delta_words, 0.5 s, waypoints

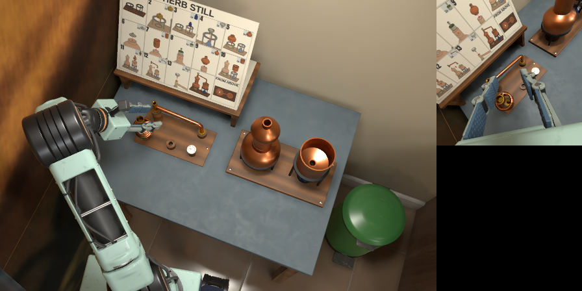R -199 1198 555, 56 73 38, 56 0 -83, 51. Base. Camera 1416, 0 93 36, 100 0 0

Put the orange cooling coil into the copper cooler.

R left 54 down 34 away 15 ccw 2 close 1 B501500500
